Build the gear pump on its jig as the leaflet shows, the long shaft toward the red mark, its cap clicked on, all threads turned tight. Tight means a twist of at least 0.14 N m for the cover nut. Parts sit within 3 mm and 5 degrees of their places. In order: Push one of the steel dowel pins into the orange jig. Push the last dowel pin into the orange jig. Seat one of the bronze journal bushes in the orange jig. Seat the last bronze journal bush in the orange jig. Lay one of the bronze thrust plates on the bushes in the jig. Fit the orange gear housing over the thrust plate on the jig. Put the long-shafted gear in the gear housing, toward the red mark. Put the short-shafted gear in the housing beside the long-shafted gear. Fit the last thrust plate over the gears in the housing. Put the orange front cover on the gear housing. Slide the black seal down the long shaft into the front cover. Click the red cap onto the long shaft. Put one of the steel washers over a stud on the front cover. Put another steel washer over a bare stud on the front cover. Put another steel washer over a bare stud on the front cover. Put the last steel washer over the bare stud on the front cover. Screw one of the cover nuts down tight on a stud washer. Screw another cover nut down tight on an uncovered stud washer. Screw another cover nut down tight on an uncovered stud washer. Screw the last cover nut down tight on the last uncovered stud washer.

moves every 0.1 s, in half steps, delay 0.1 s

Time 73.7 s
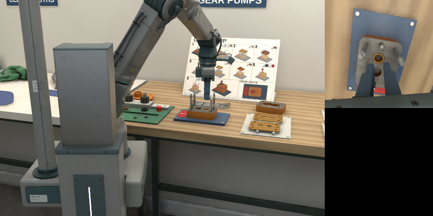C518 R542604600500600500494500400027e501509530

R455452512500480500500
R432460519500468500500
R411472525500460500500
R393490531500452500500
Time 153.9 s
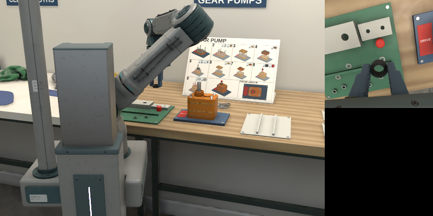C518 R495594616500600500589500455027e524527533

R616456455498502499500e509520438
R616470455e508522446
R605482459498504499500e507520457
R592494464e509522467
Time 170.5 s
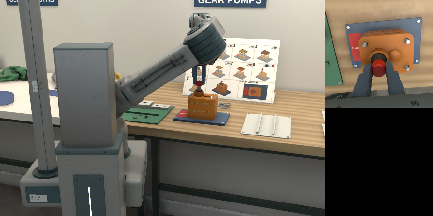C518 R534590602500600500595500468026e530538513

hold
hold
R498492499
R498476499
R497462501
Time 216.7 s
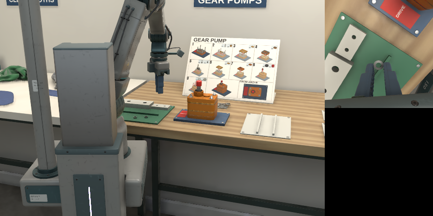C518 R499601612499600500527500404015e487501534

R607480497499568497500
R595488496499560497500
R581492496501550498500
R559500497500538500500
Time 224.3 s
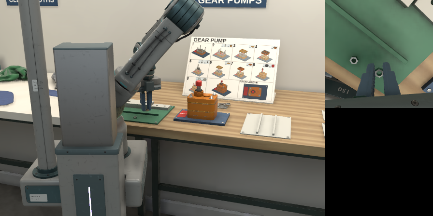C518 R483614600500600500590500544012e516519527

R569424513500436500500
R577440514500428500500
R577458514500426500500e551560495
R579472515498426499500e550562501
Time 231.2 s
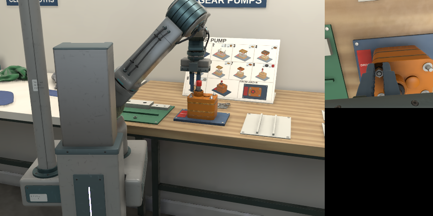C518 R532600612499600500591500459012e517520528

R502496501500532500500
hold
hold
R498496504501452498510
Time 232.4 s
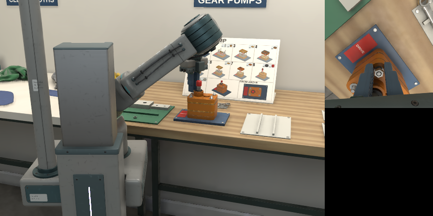C518 R530600612500600500571500571017e528533524

R498500495500388500500
R497500496500426500500e523536498
R498500499500468500500
hold
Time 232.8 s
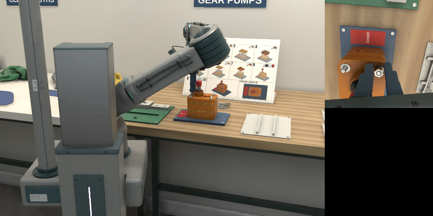C518 R529600611500600500514500599017e534542523

hold
R499500502498548499483
R503500504498594499500
R502500505500620500500e464446507
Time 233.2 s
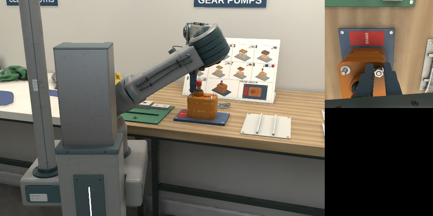C518 R529600611500600500533500594013e534541523

R504500506500620500500
R505500504500620500500
R505498504500620500500e461448513
R505498503500620500500
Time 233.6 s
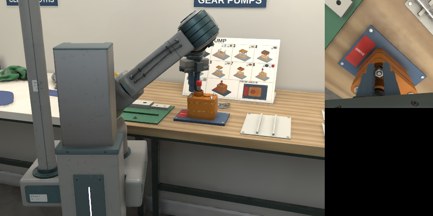C518 R530600612500600500592500539012e526530525

R506498501500620500500
R506498501500620500500
R507498499498612499500
R504498500498574499500
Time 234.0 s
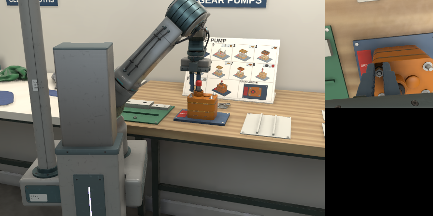C518 R532600612499600500591501458012e517520528

hold
hold
hold
R498498504501452498510
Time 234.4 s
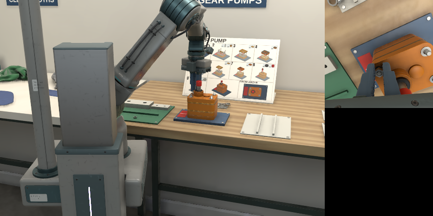C518 R532600612500600499578500438012e513516530

R496498505501406498506e542540480
R495500502500380500500
R494502499499380502500
R492500498500380500500
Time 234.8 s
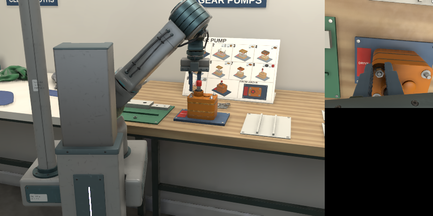C518 R531600612500600500600500495018e520522527

R492500498500380500500
R495500496500380500500
R495500496500380500500e543560489
R496500494500380500500
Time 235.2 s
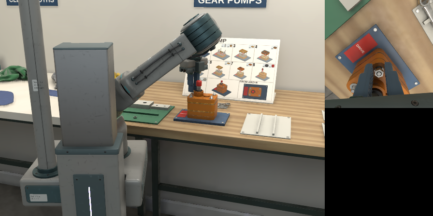C518 R530600612500600500571500571018e528532524

R496500494500386500500
R497500496500426500500
R498500499500470500500
hold
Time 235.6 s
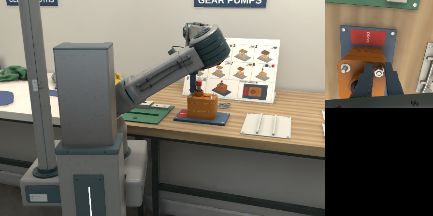C518 R529600611500600500514500599018e534542523

hold
R501500503500546500482
R502500505500594500500e477462507
R504500506500620500500
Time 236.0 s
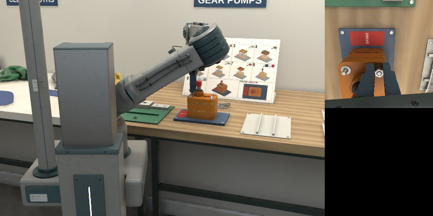C518 R529600611500600500533500594012e534541523

R504500506500620500500
R505500504500620500500
R507500503500620500500e460450514
R505498503500620500500e460452514
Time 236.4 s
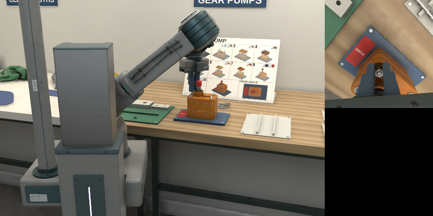C518 R530600612500600500592500539012e526530524

R506498501500620500500
R507498499498620499500
R505498498498612499500
R504498500500572500500
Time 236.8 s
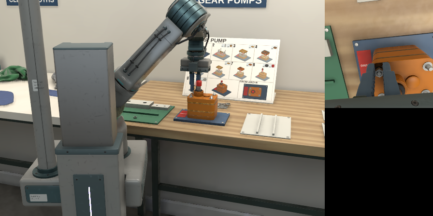C518 R532600612500600500590500457012e518520528

R502498501500530500500
hold
hold
R496498503500452500510
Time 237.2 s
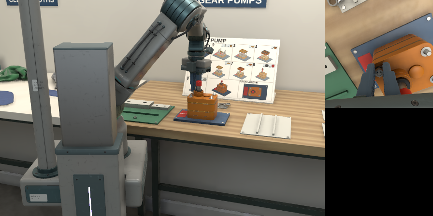C518 R532600612500600500578500438012e514517530

R496498505500406500506
R494498504500380500500
R494500499500378500500e550554477
R493502497500378500500
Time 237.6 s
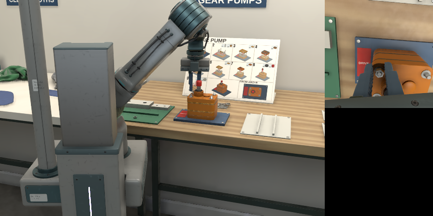C518 R531600613500600500600500495018e519522527

R495502497500380500500
R495500497500380500500
R494500495500380500500e540556490
R496500494500380500500e539560492
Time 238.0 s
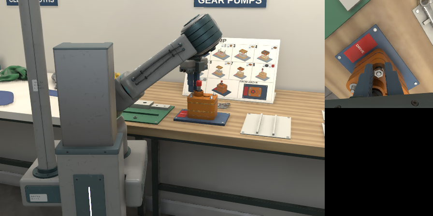C518 R530600612500600500570500571018e528533524

R498502495500388500500
R497500496500426500500
hold
hold
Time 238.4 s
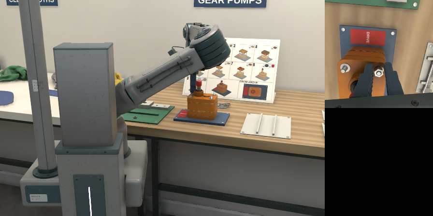C518 R529600611500600500514500599018e535543523

hold
R501500503499546502482
R502500505500594500500e477460507
R504500506500620500500
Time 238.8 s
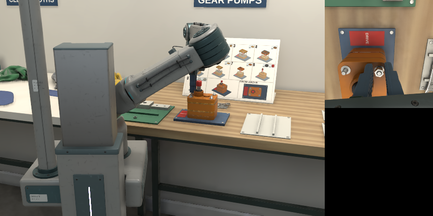C518 R530600611500600500533500594018e534541523

R504500506500620500500
R505500504500620500500
R505500504500620500500e461450513
R505498503500620500500
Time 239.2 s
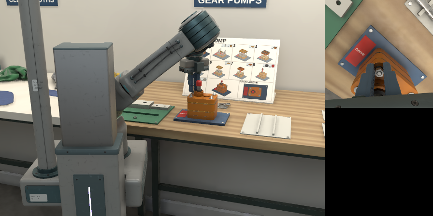C518 R530600612500600500592500538014e527530525

R506498501500620500500
R506498501498620499500
R507498499498612499500
R504498500500572500500
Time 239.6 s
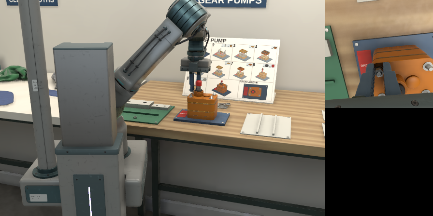C518 R532600612499600500590500457014e518520528

R502498501501530498500
hold
hold
R496498500500452500510
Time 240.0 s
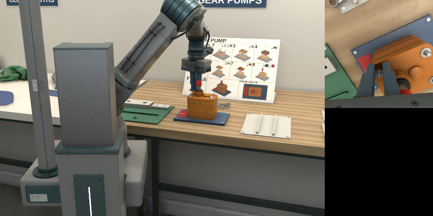C518 R532600612500600500579500438012e513517529

R493498501500406500505e544540481
R493498501499382502500
R492500498499380502500
R492500498500378500500
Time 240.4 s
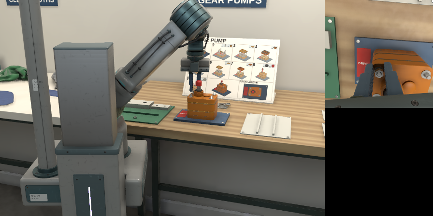C518 R531600613500600500600500495017e520523527

R493502497500378500500
R495500497500380500500e543558489
R495500496499380502500
R496500494499380502500
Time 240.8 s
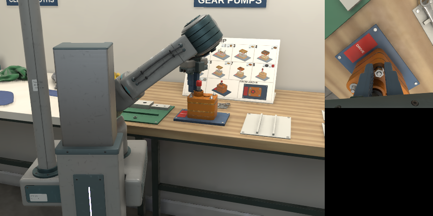C518 R530600612500600500570500571017e529533524

R496500494500388500500
R497500496500428500500
R500500500500470500500e511518501
hold
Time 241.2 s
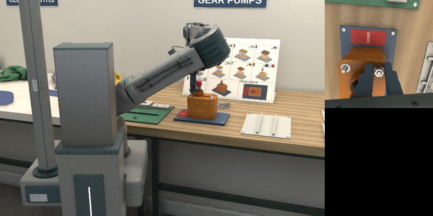C518 R529600611500600500515500599017e535542523

hold
hold
R499500502500546500483
R500500504500592500500
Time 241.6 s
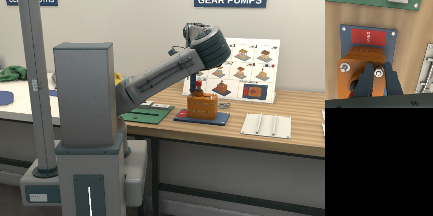C518 R529600611500600500516500599017e535543523

R502500505500618500500e466446506
R504500506500620500500
R505500504500622500500e462448511
R506500505499622497500
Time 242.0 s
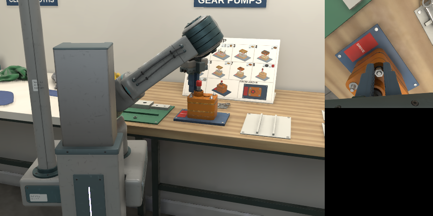C518 R530600612499600500582501557014e529534524

R507498503498620499500
R506498501500620500500e457452515
R506498501501620498500
R506498501501612498500
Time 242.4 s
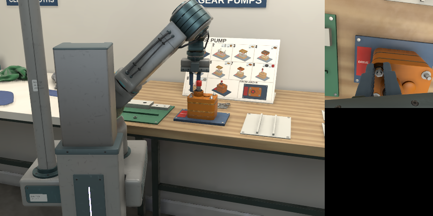C518 R531600612499600500597501477014e520523527

R504498500501572498500
R502498501500530500500
hold
hold
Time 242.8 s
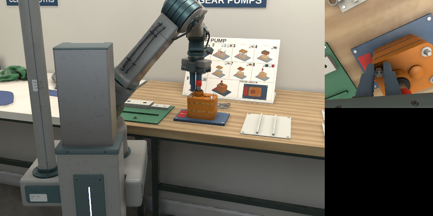C518 R532600612499600500578500438014e514517529

R498498504501452498510
R496498505500406500504
R494498504500380500500
R494502499500378500500e551556480
